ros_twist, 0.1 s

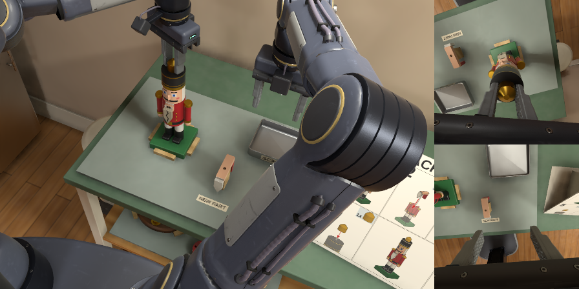R 463 -264 316, 0 0 -100, -18 -98 0, 72. L 559 -27 285, 0 0 -100, 53 85 0, 25. Base. Camera -113 -226 898, 61 7 -79, 21 -97 8

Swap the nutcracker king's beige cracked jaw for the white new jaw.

right_twist: {linear: {x: 0.000, y: 0.000, z: 0.000}, angular: {x: 0.00, y: 0.00, z: 0.00}}
right_gripper: {position: 0.072}
left_twist: {linear: {x: 0.007, y: -0.006, z: -0.004}, angular: {x: -0.01, y: -0.02, z: 0.33}}
left_gripper: {position: 0.000}
cmd_vel: {linear: {x: 0.000, y: 0.000}, angular: {z: 0.00}}
